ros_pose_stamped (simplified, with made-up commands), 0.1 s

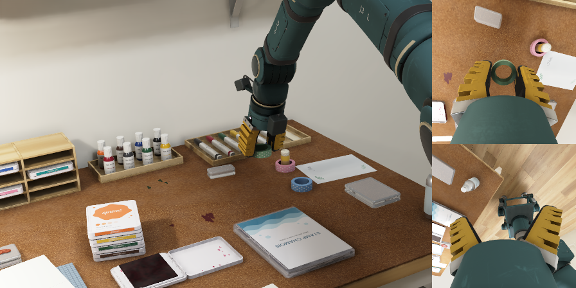R 503 100 250, 0 0 -100, 0 -100 0, 87. L 588 568 96, 23 22 -95, 69 -73 0, 40. Camera -639 235 613, 88 31 -37, 31 -95 -5
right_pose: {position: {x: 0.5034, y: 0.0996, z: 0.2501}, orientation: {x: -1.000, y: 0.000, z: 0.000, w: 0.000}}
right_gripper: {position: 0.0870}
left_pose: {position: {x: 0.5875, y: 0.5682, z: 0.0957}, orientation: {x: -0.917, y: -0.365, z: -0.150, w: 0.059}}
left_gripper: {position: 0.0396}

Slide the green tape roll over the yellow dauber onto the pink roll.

right_pose: {position: {x: 0.5035, y: 0.0997, z: 0.2500}, orientation: {x: -1.000, y: 0.000, z: 0.000, w: 0.000}}
left_pose: {position: {x: 0.6419, y: 0.5551, z: 0.0996}, orientation: {x: -0.922, y: -0.351, z: -0.155, w: 0.058}}
left_gripper: {position: 0.0308}
